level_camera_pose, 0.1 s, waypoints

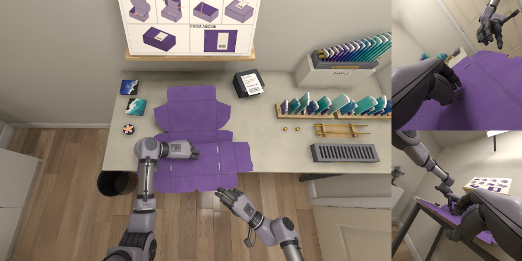R 104 794 13, -67 58 46, -36 -80 48, 46, tips 15 16 125, 23 77 125, 5 77 125, -11 40 66, -27 38 59. L -17 793 181, 42 91 4, -90 42 -5, 6, tips 12 -40 122, 22 -61 125, 5 -61 125, -11 -40 66, -27 -38 60. Base. Head 0 69. Camera 1662, 0 93 36, 100 0 0
R526698253433558546464420548046t500500500i500500500m500500500r500500500l500500500 L496698295542591504410542495006t500500500i500500500m500500500r500500500l500500500 B500500500 E500500

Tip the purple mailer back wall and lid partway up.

R524700252432557547466420549047r500499500l500500501 L496701291543590503410543494035t508529505l500500499 B500500501 E502500
